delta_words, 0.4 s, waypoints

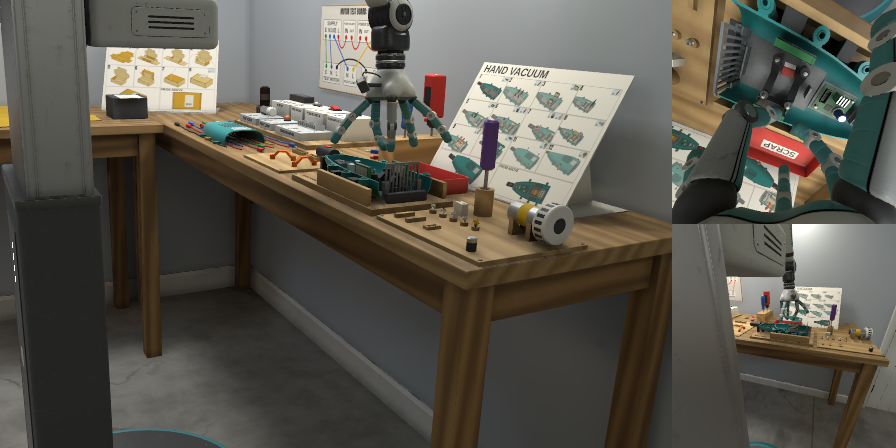R 119 223 1411, 5 99 -9, 2 9 100, 71, tips 0 -19 147, 112 -37 129, 11 15 147, -55 75 146, -110 -36 130. Base. Camera 1179, 1 27 96, 100 -4 0

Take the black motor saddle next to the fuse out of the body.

R open 4t500500500i500500500m500499500r495506496l499500499 B500500500
